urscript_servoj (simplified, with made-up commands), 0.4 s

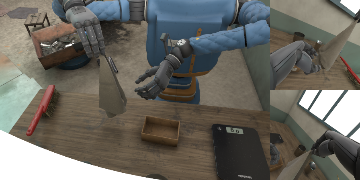R joints 112 65 -64 99 99 -58 5, 598 -276 1162, 36 31 -88, 73 50 47, 0, tips 16 42 124, 24 52 125, 6 49 125, -13 48 121. L joints 119 6 -109 110 26 -56 172, 536 -174 975, 18 -85 -50, -98 -20 0, 34, tips 17 -22 123, 26 -72 124, 6 -72 125, -15 -72 121. Torso joints 233. Camera 1049 -83 1478, -69 -14 -71, -17 99 -4
right: servoj([1.9499, 1.1315, -1.1232, 1.7358, 1.7289, -1.0195, 0.0894])
right: rq_move(255)
right: set_thumb([0.016, 0.042, 0.124])
right: set_index([0.024, 0.052, 0.125])
right: set_middle([0.006, 0.049, 0.125])
right: set_ring([-0.013, 0.048, 0.121])
left: servoj([2.0753, 0.1124, -1.9085, 1.9149, 0.4495, -0.9726, 2.9994])
left: rq_move(166)
left: set_thumb([0.017, -0.022, 0.123])
left: set_index([0.026, -0.072, 0.124])
left: set_middle([0.006, -0.072, 0.125])
left: set_ring([-0.015, -0.072, 0.121])
set_torso([0.233])

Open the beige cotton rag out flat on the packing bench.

right: servoj([1.7646, 1.1506, -0.9874, 1.6100, 2.1150, -0.9510, -0.3746])
right: set_thumb([0.020, 0.064, 0.115])
right: set_index([0.023, 0.038, 0.119])
right: set_middle([0.006, 0.041, 0.121])
left: rq_move(165)
left: set_index([0.025, -0.072, 0.124])
left: set_middle([0.006, -0.073, 0.125])
